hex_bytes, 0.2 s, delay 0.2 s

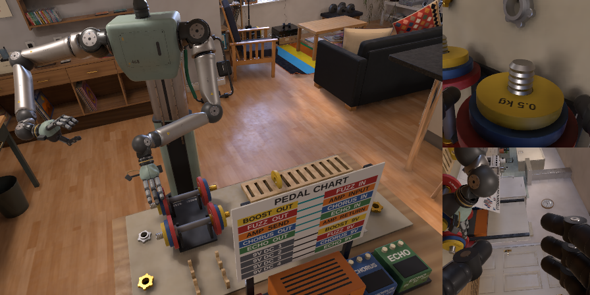R -642 611 1016, 98 -4 -19, -4 -100 1, 45, tips 0 -32 145, 23 31 146, 0 31 146, -23 31 147. L -332 865 864, 20 79 -58, -26 61 75, 106, tips 0 64 145, 23 -101 131, 0 -60 146, -23 -101 130. Base. Camera 980, -5 59 81, 100 8 0

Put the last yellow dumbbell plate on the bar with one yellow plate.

800800800800800800A3780080080080080080080080080080080080075771B63F7F08018022F78007EF801800800800800800800800800800800800800
